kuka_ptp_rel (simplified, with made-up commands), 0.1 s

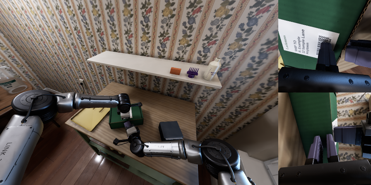R joints 78 3 -115 92 -19 -52 23, 539 181 66, 73 65 -20, 15 13 98, 12. L joints 100 35 -116 94 86 -68 -7, 588 208 92, 16 7 -98, -90 -40 -18, 0. Torso joints 356. Base. Camera 242 22 634, 73 19 -65, 26 -97 0

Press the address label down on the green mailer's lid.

; hold
